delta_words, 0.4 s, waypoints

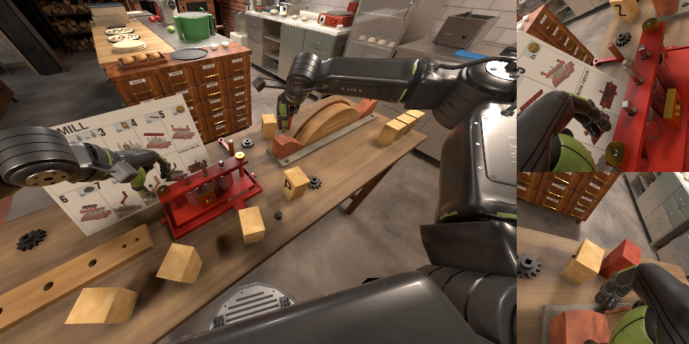R 85 344 524, 1 100 -1, -3 1 100, 43, tips 15 18 124, 23 76 125, 6 76 125, -10 40 66, -21 39 60. L -258 357 268, 0 100 1, -23 1 -97, 45, tips 16 -17 124, 24 -76 126, 6 -77 126, -10 -41 65, -21 -39 59. Base. Camera 1316, 0 76 66, 100 0 0

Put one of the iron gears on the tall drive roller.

R left 103 down 23 away 61 ccw 2 open 1t500500500i500500500m500499500r500500500l500500500 L left 1 down 23 tipaway 0 close 1t499500501i500500500m501501500r500501501l501500500 B500500500
